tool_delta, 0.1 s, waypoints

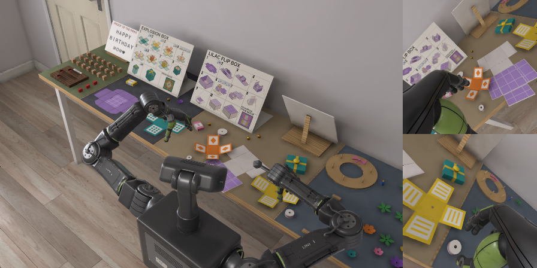R 314 1217 1119, 0 100 0, 67 0 74, 43, tips 15 19 124, 23 76 125, 6 78 125, -10 40 65, -21 39 59. L -101 1080 1330, 1 100 1, -79 1 -62, 96, tips 15 12 123, 21 -106 124, 4 -106 125, -13 -107 122, -28 -104 102. Base. Camera 1340, 0 63 78, 100 1 0

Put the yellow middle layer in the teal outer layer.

R483516534500500499505t500496500i500502500m500501501r500499501l500500501 L500500500499500500500
